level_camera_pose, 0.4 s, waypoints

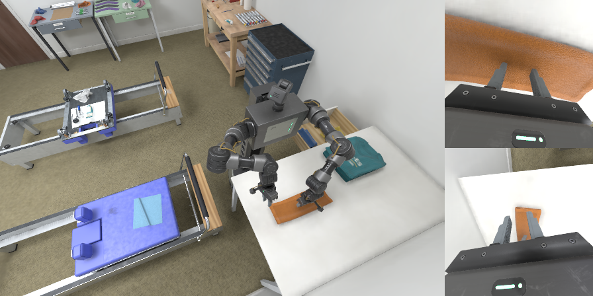R 230 1040 311, 11 94 -32, -48 33 81, 33. L 505 1247 358, 0 100 0, -94 0 -35, 49. Base. Camera 2081, -2 84 54, 100 2 0
R558760328511594468452533581033 L626812340500600500406500465049 B500500500

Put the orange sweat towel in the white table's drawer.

L626815340500600500406500466049
